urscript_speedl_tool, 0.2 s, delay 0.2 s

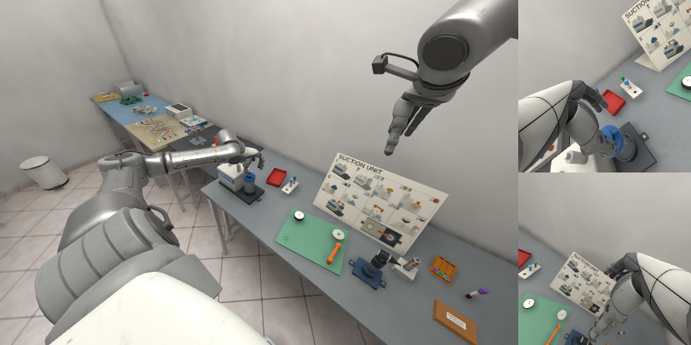R 325 212 377, 0 100 0, 65 0 76, 104, tips 9 -10 133, 25 112 135, 7 113 135, -11 113 131. L -26 547 658, 4 100 0, -73 2 -68, 66, tips 12 -9 133, 26 -92 135, 7 -92 135, -11 -43 71. Base. Camera 742, 0 65 76, 100 0 0

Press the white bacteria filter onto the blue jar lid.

speedl(in_tool([-0.001, 0.002, 0.001, 0.00, 0.00, 0.00]), a=5) # right
rq_move(0) # right
set_thumb([0.000, 0.000, 0.000]) # right
set_index([0.000, 0.000, 0.000]) # right
set_middle([0.000, 0.000, 0.000]) # right
set_ring([0.000, 0.000, 0.000]) # right
speedl(in_tool([0.223, -0.075, 0.035, -0.01, 0.00, 0.34]), a=5) # left
rq_move(92) # left
set_thumb([0.000, 0.000, 0.000]) # left
set_index([0.000, 0.000, 0.000]) # left
set_middle([0.000, 0.000, 0.000]) # left
set_ring([0.000, 0.000, 0.000]) # left
set_base([0.000, 0.000, 0.00])
